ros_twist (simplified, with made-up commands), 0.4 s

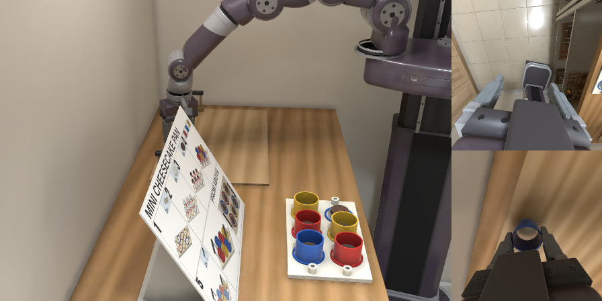R 232 -696 925, -8 -9 -99, -75 66 0, 57. L 442 211 1093, 0 0 -100, 0 -100 0, 94. Base. Camera 1437 -150 1594, -84 -28 -47, -32 95 0

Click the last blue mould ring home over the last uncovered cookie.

right_twist: {linear: {x: 0.053, y: 0.163, z: 0.086}, angular: {x: 0.00, y: 0.00, z: 0.00}}
right_gripper: {position: 0.048}
left_twist: {linear: {x: 0.000, y: 0.000, z: 0.000}, angular: {x: 0.00, y: 0.00, z: 0.00}}
left_gripper: {position: 0.094}
cmd_vel: {linear: {x: 0.000, y: 0.000}, angular: {z: 0.000}}
